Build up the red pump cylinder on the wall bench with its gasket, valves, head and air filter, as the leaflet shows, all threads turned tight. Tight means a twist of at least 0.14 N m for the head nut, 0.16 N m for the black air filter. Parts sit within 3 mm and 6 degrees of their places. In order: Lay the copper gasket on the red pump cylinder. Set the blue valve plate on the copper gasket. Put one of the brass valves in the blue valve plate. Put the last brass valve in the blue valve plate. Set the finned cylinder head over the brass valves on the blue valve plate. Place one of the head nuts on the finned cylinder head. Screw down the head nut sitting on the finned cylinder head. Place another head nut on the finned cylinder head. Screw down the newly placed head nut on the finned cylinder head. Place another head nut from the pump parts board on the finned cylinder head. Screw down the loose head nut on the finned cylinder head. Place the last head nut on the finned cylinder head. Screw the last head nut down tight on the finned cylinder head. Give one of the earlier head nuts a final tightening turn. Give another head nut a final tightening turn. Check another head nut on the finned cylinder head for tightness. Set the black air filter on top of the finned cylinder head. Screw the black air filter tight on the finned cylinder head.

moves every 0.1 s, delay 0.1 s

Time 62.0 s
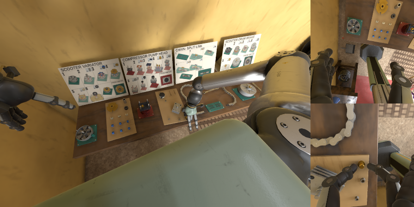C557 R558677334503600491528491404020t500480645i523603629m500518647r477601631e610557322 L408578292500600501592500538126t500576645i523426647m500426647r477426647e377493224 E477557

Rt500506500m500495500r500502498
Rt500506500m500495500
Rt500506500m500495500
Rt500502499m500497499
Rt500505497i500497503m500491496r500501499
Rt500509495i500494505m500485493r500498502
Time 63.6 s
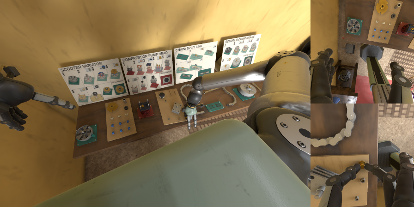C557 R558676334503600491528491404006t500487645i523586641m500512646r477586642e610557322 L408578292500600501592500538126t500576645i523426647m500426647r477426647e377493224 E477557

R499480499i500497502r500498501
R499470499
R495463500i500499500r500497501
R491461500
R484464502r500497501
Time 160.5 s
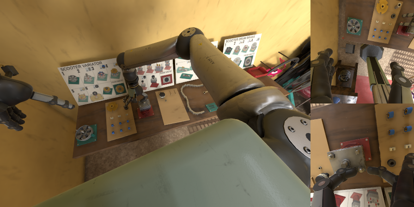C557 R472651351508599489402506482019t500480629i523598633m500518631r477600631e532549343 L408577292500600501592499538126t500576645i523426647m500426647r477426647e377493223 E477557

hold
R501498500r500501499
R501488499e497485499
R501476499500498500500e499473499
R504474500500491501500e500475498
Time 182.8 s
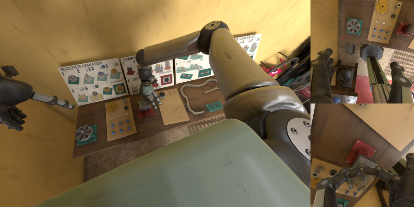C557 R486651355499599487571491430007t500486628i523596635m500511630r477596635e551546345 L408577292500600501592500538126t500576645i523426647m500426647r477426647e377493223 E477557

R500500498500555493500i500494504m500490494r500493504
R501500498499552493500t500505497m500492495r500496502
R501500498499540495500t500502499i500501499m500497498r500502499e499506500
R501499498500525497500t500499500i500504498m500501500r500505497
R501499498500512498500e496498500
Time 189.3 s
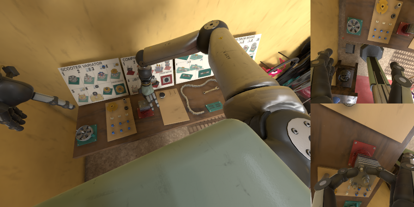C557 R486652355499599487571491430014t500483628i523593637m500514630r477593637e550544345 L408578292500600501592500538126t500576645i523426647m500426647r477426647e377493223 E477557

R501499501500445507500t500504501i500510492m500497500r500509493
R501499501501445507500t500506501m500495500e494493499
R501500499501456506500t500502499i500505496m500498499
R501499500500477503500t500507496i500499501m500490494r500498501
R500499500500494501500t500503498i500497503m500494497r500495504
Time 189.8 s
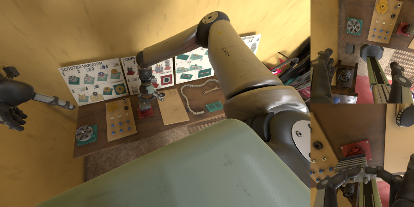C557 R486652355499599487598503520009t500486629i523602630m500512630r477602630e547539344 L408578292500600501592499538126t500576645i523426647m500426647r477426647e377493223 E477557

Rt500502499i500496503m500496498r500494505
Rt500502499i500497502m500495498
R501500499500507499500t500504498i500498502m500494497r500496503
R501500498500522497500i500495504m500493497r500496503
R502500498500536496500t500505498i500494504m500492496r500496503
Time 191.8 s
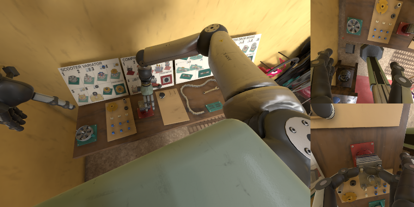C557 R486652355499599487545489411012t500484629i523587640m500513631r477588640e550544345 L408577292500600501592500538126t500576645i523426647m500426647r477426647e377493223 E477557

R501499500501444508500t500498500i500501499r500501499
R501499500501445508500t500500501i500508495m500501500r500508495
R502499500500445507500t500504501i500515489m500496500r500515489
R501499501500445507500t500506501m500495500e493493499
R500500500501452506500t500503500m500498500
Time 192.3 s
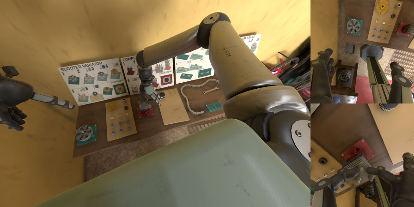C557 R486652355499599487600500494013t500483629i523597634m500514631r477598633e547538344 L408577292500600501592500538126t500576645i523426647m500426647r477426647e377493223 E477557

R501500500501466505500t500504498i500501499m500494497r500502498e498499500
R501500499500491501500i500496503r500498502e502509501
R501500499500524497500i500495504r500497503
R501500498500547494500t500503499i500495504m500495498r500496503
R501500498499555493500t500504498i500496503m500494497r500497503
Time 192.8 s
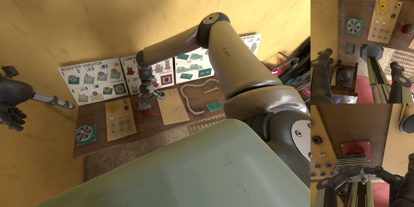C557 R486651355499599487598503517007t500486628i523598632m500511630r477601631e548540345 L408577292500600501592499538126t500576645i523426647m500426647r477426647e378493223 E477557

R501499498499555493500i500495504m500493497r500497503
R501500498500556493500t500505498i500495504m500492496r500495504e503512501
R501500498500555493500t500506497i500494504m500491495r500496503
R501500498499556493500i500494504m500490495
R500500498499556493500t500507497i500494503m500489494r500499500e499511501
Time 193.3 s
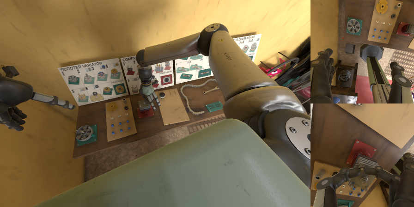C557 R486652355499599487565491425007t500486629i523592638m500511630r477593637e551548345 L408578292500600501592500538126t500576645i523426647m500426647r477426647e377493223 E477557

R500500497500554493500i500493504r500499500e497504501
R500500497500548494500t500504498i500498501m500494496e497499500
R500499498499533496500t500501500i500503498m500499500r500503498
R501499497499509499500t500499500m500501500
R501499497500476503500i500504498
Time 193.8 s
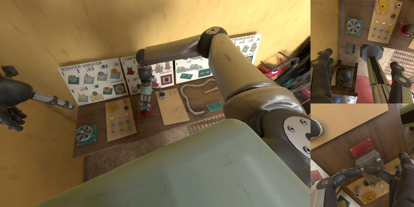C557 R486651355499599487481487403007t500486629i523586641m500511631r477587642e552549345 L408577292500600501592500538126t500576645i523426647m500426647r477426647e378493223 E477557

R501499498500453506500t500499500m500502500
R501499498500445507500t500499499m500502500
R501499499501444507500t500497499m500504500
R501500499501444507500t500497499e491485499
R501499500501444508500t500498500i500502499m500503500r500504497
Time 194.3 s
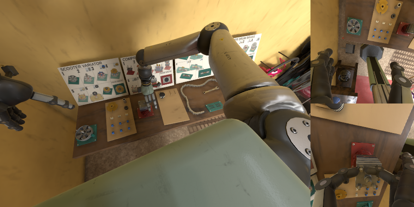C557 R486651354499599487554489416012t500483629i523590639m500513631r477590640e550545345 L408577292500600501592500538126t500576645i523426647m500426647r477426647e377493223 E477557

R501499501500446507500t500500501i500507495r500506495
R501500500500445507500t500504501i500512490m500496500r500513489
R501500500501445508500t500506500m500495500r500512490e495494499
R501500500501455506500m500495500
R501499500500478503500t500504500m500495500
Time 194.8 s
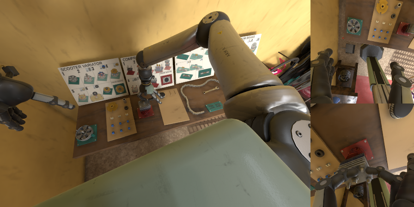C557 R486652355499599487600502505011t500484629i523599631m500513631r477596635e547539344 L408577292500600501592500538126t500576645i523426647m500426647r477426647e378493223 E477557

R501499499500493501500t500501499i500501500m500495498
Rt500501498i500500501m500494496r500503497
Rt500503498i500497503m500493496r500502498
R500500499500507499500r500501499
R501500499500521498500t500504498m500493497
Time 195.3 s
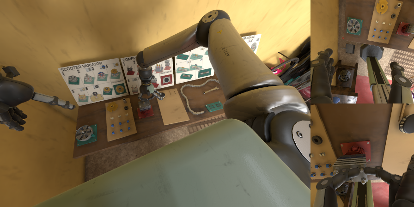C557 R486652355499599487597504526007t500486629i523602630m500511631r477597634e547538344 L408578292500600501592500538126t500576645i523426647m500426647r477426647e377493223 E477557

R501500499500532496500t500504498i500496503m500492496r500502499
R501500499500535495500t500505497i500496503m500491495
R501500498500535495500i500495504r500501499
R501500498500533496500t500506497i500496503m500490494
R501500498499530497500m500489494r500498502
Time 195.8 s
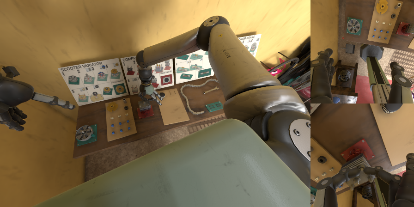C557 R486652355499599487596497473007t500486629i523596634m500511631r477598633e549542345 L408578292500600501592499538126t500576645i523426647m500426647r477426647e377493223 E477557

R501500498499526497500t500507496i500497502m500488493r500497502
R501500498500522497500
R501500498500520497500t500508496i500498502m500487492
R501500498500519497500i500498501m500486491r500497502
R501500498500517498500t500509495i500498501m500485490r500496503
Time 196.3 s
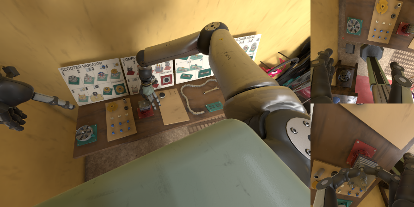C557 R486652355499599487572492432007t500486629i523593637m500511631r477594636e551546345 L408578292500600501592500538126t500576645i523426647m500426647r477426647e377493223 E477557

R501500498500516498500i500500499m500484490r500496503
R501500498499515498500i500499501r500497502
R501500498499516498500t500510494i500498501m500483489
R501500498500517498500
R501500498500515498500t500511493i500497502m500481487r500498501
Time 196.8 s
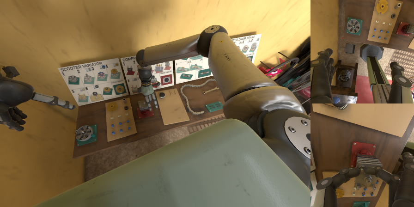C557 R486652355499599487548489413007t500486629i523590638m500511631r477590639e551548345 L408578292500600501592500538126t500576645i523426647m500426647r477426647e377493223 E477557

R501500498500510499500
R501499499500500500500t500512493i500498501m500480486r500497501
hold
Rt500513492i500498501m500479484r500498501
hold
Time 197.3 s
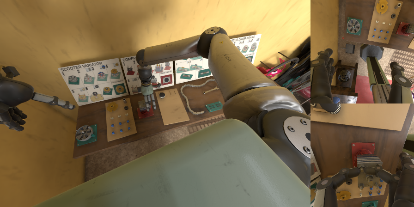C557 R486652355499599487537489408007t500486629i523586641m500511631r477586641e552549345 L408578292500600501592500538126t500576645i523426647m500426647r477426647e377493223 E477557

Rt500514491i500498501m500478483r500498501
Rt500513492i500498501m500479485
Rt500506497i500499500m500490494r500499500
Rt500499500i500501499m500499500r500501499
Rm500501500r500502499
Rt500499500
Rt500498500i500501500m500502500
Rt500497500i500502500m500503500r500501500
Rt500494500i500507496m500507500r500508496
Rt500496500i500511493m500505499r500510494
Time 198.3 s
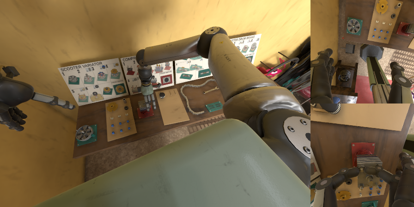C557 R486652355499599487537488408012t500484629i523588640m500513631r477587640e552549345 L408578292500600501592500538126t500576645i523426647m500426647r477426647e377493223 E477557

Rt500498500i500512491r500512492
Ri500509493r500508493
Ri500506495r500506495
Rr500504497
hold
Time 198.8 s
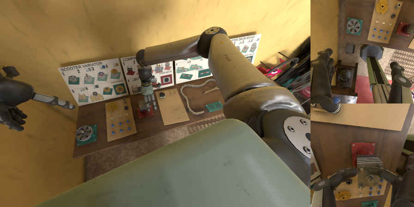C557 R486652355499599487537488408019t500481629i523601631m500517631r477600631e552549345 L408578292500600501592500538126t500576645i523426647m500426647r477426647e377493223 E477557

Rr500501499
hold
R501498499
R501492500500499500500r500503497
R502483501r500503497
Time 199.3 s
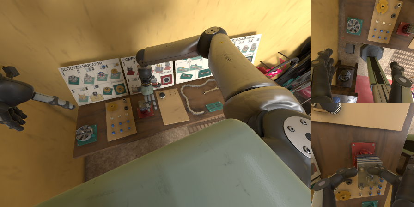C557 R486652355499599487537488408019t500481629i523602629m500517631r477600631e552549345 L408578292500600501592500538126t500576645i523426647m500426647r477426647e377493223 E477557

R504487505500496500500
R508498511500491500500
R513509518500486499500
R518513527501483498500
R522515534501482498500
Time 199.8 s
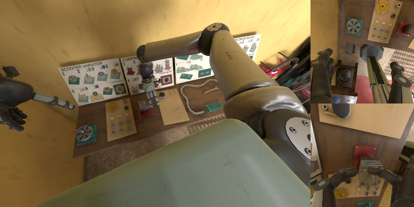C557 R489649360501599487549488414019t500481629i523602629m500517631r477600631e551547345 L408578292500600501592499538126t500576645i523426647m500426647r477426647e377493223 E477557

R527515541501482499500
R529516543501482499500
R529518543501482499500
R525519538502481499500
R522520533502481499500e481521497
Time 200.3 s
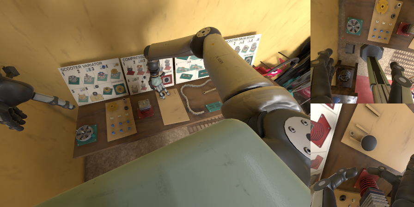C557 R503659382508599489575487435019t500481629i523602629m500517631r477600631e545550345 L408578292500600501592500538126t500576645i523426647m500426647r477426647e377493223 E477557

R516522524502482499500e482528496
R512524516502484499500e483530495
R508523509501489499500e483527493
R504520504501493499500e484523493
R501512500
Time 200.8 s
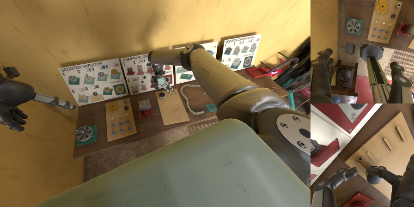C557 R511671395512599494591487460019t500481629i523602629m500517631r477600631e537563342 L408578292500600501592500538126t500576645i523426647m500426647r477426647e377493223 E477557

hold
hold
R501499499
hold
R502501498499503501500
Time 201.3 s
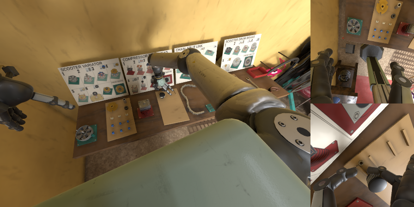C557 R511674396512599495592487462019t500481629i523602629m500517631r477600631e535566342 L408577292500600501592500538126t500576645i523426647m500426647r477426647e377493223 E477557

R503506498497514502500
R504511498495521503500
R503512497496516502500
R500510498499508501500
R501509498
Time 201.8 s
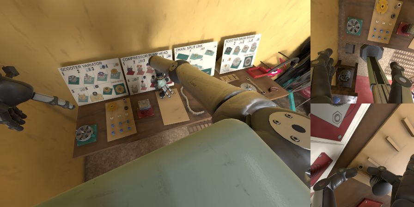C557 R512679395507599487582487444019t500481629i523602629m500517631r477600631e526576336 L408577292500600501592500538126t500576645i523426647m500426647r477426647e377493223 E477557

R502506497
R502502498
R502501498
hold
hold
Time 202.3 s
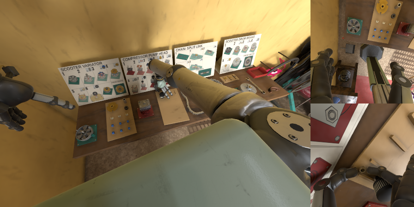C557 R511682396507599487580487442018t500482628i523602629m500517631r477600631e525579335 L408577292500600501592499538126t500576645i523426647m500426647r477426647e377493223 E477557

hold
Rt500498502
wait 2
R503500497t500501501m500498500r500502498
Rt500504501m500495500
hold
Rt500504501m500495500r500503497
Rt500503501m500495500
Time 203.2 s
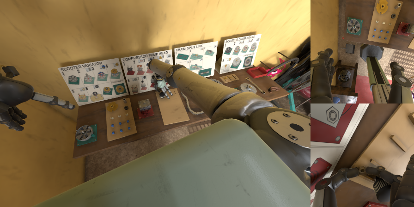C557 R512682396507599487580487442011t500485628i523602629m500513631r477600632e525579335 L408578292500600501592499538126t500576645i523426647m500426647r477426647e378493223 E477557

R503499496t500499500m500498499
Rt500500499i500498502m500495497r500501499
Rt500501498i500495504r500498502
R502500497t500503498i500494505m500495497r500497503
R502500497i500494505m500495499r500496503
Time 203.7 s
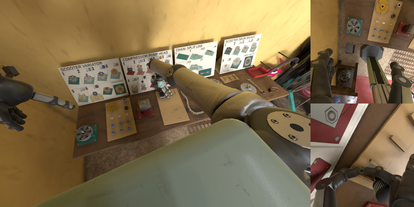C557 R512681396507599487580487442009t500484628i523600631m500512630r477598633e525579335 L408577292500600501592500538126t500576645i523426647m500426647r477426647e377493223 E477557

Ri500494505
Rr500498502
Ri500498502m500496498
hold
hold
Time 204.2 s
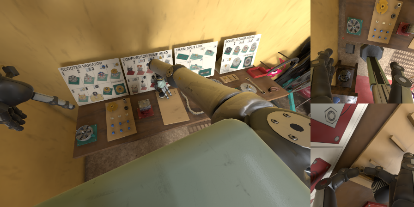C557 R512681396507599487580487442009t500485628i523593637m500511630r477593637e525579335 L408577292500600501592499538126t500576645i523426647m500426647r477426647e377493223 E477557

R502491497
R502483497r500499501
R501473495500498500500
R499467491500494500500t500503499i500499500m500496498r500497502e527466518
R495463486500489500500t500500502i500511491m500501502r500510492e536460520
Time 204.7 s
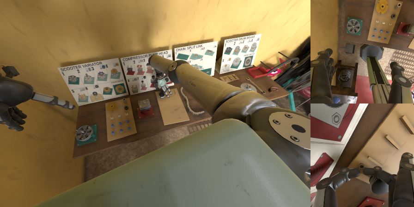C557 R512676395507599487581487442003t500487627i523591638m500508629r477593637e528573338 L408577292500600501592499538126t500576645i523426647m500426647r477426647e378493223 E477557

R494469485500488501500t500503502i500512490m500498502
R496485489t500503502
Rt500505501m500496501
Rt500505500
Rt500501499m500498499
